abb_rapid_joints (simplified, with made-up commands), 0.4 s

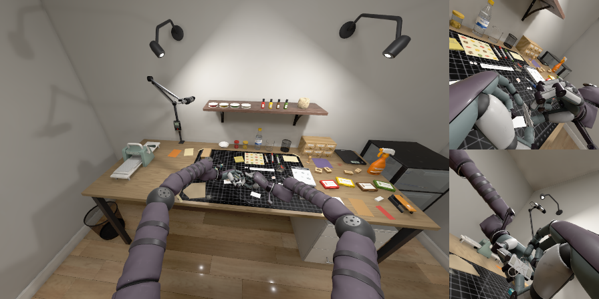R joints 33 74 46 63 47 53 -125, 739 -26 123, 34 81 -48, 19 44 88, 19, tips 15 17 121, 16 66 122, 6 35 78, -8 32 68, -22 32 61. L joints 18 77 44 49 13 51 -14, 734 -35 119, -40 -86 -32, -91 40 7, 24, tips 15 -14 122, 15 -71 122, 7 -35 74, -8 -33 65, -22 -33 58. Torso joints 479. Camera 64 10 792, 83 9 -54, 11 -99 0
T_ROB_R: MoveAbsJ [33.0,74.2,46.1,62.8,46.8,53.3,-125.2], v10, fine, tool0;
T_ROB_R: g_MoveTo 18.8;
T_ROB_R: Set_thumb [15.2,16.6,121.3];
T_ROB_R: Set_index [15.6,65.9,122.4];
T_ROB_R: Set_middle [6.3,35.0,77.9];
T_ROB_R: Set_ring [-8.4,32.3,68.2];
T_ROB_R: Set_little [-21.9,31.9,61.0];
T_ROB_L: MoveAbsJ [17.8,76.5,44.3,48.8,12.7,50.9,-13.8], v10, fine, tool0;
T_ROB_L: g_MoveTo 24.3;
T_ROB_L: Set_thumb [15.1,-13.6,121.9];
T_ROB_L: Set_index [14.8,-70.5,122.3];
T_ROB_L: Set_middle [6.6,-35.3,74.2];
T_ROB_L: Set_ring [-8.5,-33.0,65.2];
T_ROB_L: Set_little [-22.1,-32.8,58.1];
Set_torso [479.0];

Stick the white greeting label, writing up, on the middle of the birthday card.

T_ROB_R: MoveAbsJ [33.7,73.5,46.1,63.6,46.9,53.6,-125.1], v20, fine, tool0;
T_ROB_R: g_MoveTo 26.4;
T_ROB_R: Set_thumb [15.2,12.2,121.3];
T_ROB_R: Set_index [14.6,72.4,122.5];
T_ROB_R: Set_middle [6.3,35.1,80.0];
T_ROB_R: Set_ring [-8.5,32.2,69.8];
T_ROB_R: Set_little [-22.0,31.8,63.0];
T_ROB_L: MoveAbsJ [17.5,76.3,44.1,48.4,11.9,51.0,-15.0], v10, fine, tool0;
T_ROB_L: g_MoveTo 21.2;
T_ROB_L: Set_thumb [15.2,-15.4,120.9];
T_ROB_L: Set_index [15.3,-69.1,122.4];
T_ROB_L: Set_middle [6.6,-35.3,74.1];
T_ROB_L: Set_ring [-8.5,-33.4,65.5];
T_ROB_L: Set_little [-22.1,-32.8,58.0];
